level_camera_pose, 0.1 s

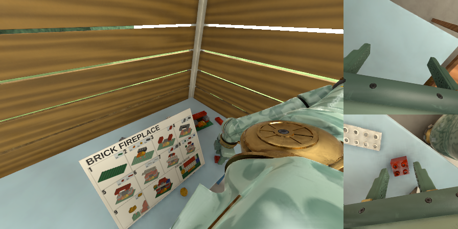R 239 533 302, -1 100 0, -14 0 -99, 48. L -382 300 -132, 0 100 0, -66 0 -75, 110. Base. Head -48 40. Camera 1309, 0 64 77, 100 0 0
R560633326499600500486500401048 L404575217500600500434500425110 B500500500 E500500

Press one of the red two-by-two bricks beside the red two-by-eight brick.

R560637326499600500486500401048
